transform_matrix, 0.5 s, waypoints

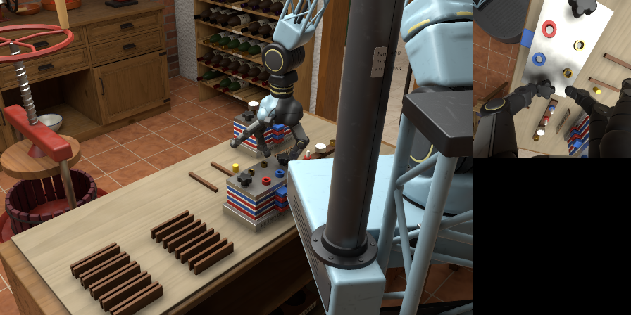R 577 167 158, 0 0 -100, 55 83 0, 53, tips 0 -41 177, 30 124 157, 0 35 178, -30 123 159. Base. Camera -529 393 810, 86 -8 -51, -10 -99 -1
matrix: -0.834 0.552 0.000 0.577 0.552 0.834 0.002 0.167 0.001 0.002 -1.000 0.158; gripper: 0.053; thumb: 0.000 -0.041 0.177; index: 0.030 0.124 0.157; middle: 0.000 0.035 0.178; ring: -0.030 0.123 0.159
base: 0.000 0.000 0.000

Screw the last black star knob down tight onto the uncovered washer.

matrix: -0.782 0.623 0.000 0.575 0.623 0.782 0.002 0.157 0.001 0.001 -1.000 0.158; gripper: 0.035; thumb: 0.000 -0.038 0.176; middle: 0.000 0.020 0.178; ring: -0.030 0.125 0.157
